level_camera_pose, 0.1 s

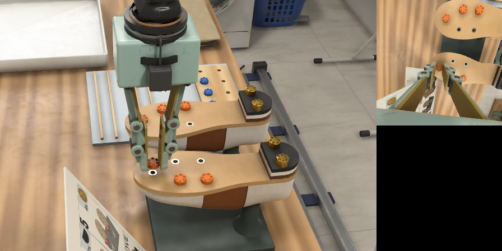R -26 671 772, 0 100 0, 98 0 18, 20. Base. Camera 1737, 3 62 79, 100 -5 0
R493668443500600500598500518020 B500500500

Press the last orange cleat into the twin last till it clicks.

R493668443500600500598500518010
